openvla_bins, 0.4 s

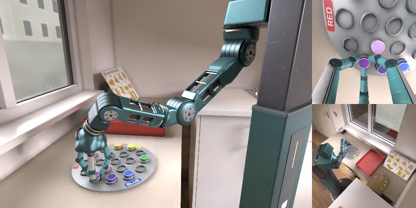R -198 224 636, 1 96 28, 95 8 -30, 25, tips 0 -21 153, 18 10 153, -18 10 152. Base. Camera 1239, -1 -96 -27

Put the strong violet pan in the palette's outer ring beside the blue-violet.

128 128 128 128 128 128 50 128 121 130 135 134 131 122 132 130 128 128 128
